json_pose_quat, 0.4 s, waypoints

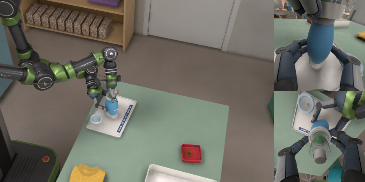R 613 144 1008, 0 1 -100, -42 91 0, 55, tips 0 -36 145, 12 36 146, -12 36 146. L 605 147 921, 85 -47 -23, -48 -88 2, 54, tips 0 35 144, 12 -36 146, -12 -36 146. Base. Camera 954 -1142 2414, -11 69 -72, 98 21 5
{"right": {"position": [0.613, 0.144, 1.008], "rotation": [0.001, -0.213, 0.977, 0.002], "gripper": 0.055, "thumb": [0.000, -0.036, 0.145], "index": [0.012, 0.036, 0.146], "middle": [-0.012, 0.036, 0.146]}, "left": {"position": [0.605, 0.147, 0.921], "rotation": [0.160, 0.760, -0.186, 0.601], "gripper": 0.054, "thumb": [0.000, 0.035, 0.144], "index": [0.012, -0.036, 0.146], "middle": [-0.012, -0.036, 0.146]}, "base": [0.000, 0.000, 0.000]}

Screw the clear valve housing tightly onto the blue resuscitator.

{"right": {"rotation": [-0.001, -0.642, 0.767, -0.001], "gripper": 0.067, "thumb": [0.000, -0.042, 0.146], "index": [0.012, 0.040, 0.146], "middle": [-0.012, 0.041, 0.146]}, "left": {"position": [0.605, 0.147, 0.920], "rotation": [0.160, 0.761, -0.186, 0.601], "gripper": 0.039, "thumb": [0.000, 0.007, 0.136], "index": [0.012, -0.013, 0.141], "middle": [-0.012, -0.011, 0.140]}, "base": [0.000, -0.001, 0.000]}
